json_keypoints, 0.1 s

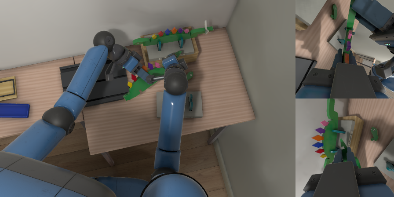R 627 -237 176, 72 1 -70, -60 -51 -62, 17. L 552 -146 154, -32 -69 -65, -56 -41 72, 19. Base. Camera 79 -159 1336, 32 1 -95, 5 -100 1
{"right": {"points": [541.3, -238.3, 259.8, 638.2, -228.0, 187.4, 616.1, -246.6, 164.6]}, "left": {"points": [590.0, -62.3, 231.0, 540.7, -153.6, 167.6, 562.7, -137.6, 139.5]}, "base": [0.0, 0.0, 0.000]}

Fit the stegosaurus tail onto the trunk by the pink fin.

{"right": {"points": [535.3, -242.6, 257.6, 631.7, -232.9, 186.0, 620.2, -242.6, 172.1]}, "left": {"points": [588.6, -63.1, 231.7, 544.3, -150.3, 161.4, 555.5, -142.1, 147.0]}, "base": [0.0, 0.1, 0.000]}
